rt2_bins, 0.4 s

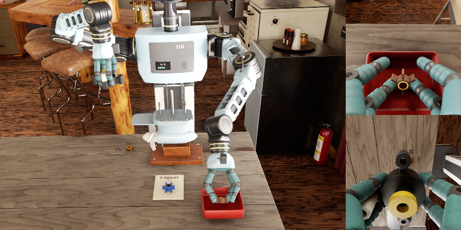R 446 -218 325, 0 0 -100, -100 1 0, 41, tips 19 -29 131, 19 29 131, -19 28 130, -19 -28 130. L 741 148 46, 64 -1 -77, -1 -100 0, 37, tips 19 27 131, 19 -27 131, -19 -17 133, -19 17 133. Base. Camera 1439 31 714, -88 -3 -48, -1 100 -4

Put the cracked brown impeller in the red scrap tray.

0 128 128 128 128 128 128 195 128 128 128 128 128 128 128 128 128 128 128 128 128 128 128 128 128 128 169 128 128 128 128 127 128 128 124 129 128 132 129 128 128 128
